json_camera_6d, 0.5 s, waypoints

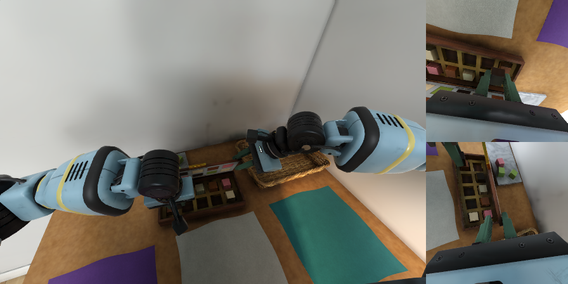R 79 64 485, -58 41 71, -19 -91 37, 22. L -109 179 456, -5 58 81, -97 15 -17, 28. Base. Head -6 43. Camera 525, 0 -73 -68
{"right": {"position": [0.079, 0.064, 0.485], "rotation": [-0.794, -0.074, -0.603, -0.192, -0.911, 0.365], "gripper": 0.022}, "left": {"position": [-0.109, 0.179, 0.456], "rotation": [0.218, 0.802, -0.556, -0.974, 0.148, -0.169], "gripper": 0.028}, "base": [0.000, 0.000, 0.000], "head": [-0.101, 0.749]}

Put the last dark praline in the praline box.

{"right": {"position": [0.079, 0.064, 0.484], "rotation": [-0.794, -0.075, -0.603, -0.192, -0.911, 0.365], "gripper": 0.022}, "left": {"position": [-0.038, 0.172, 0.486], "rotation": [0.218, 0.802, -0.556, -0.975, 0.150, -0.165], "gripper": 0.027}, "base": [0.000, 0.000, 0.000], "head": [-0.103, 0.748]}
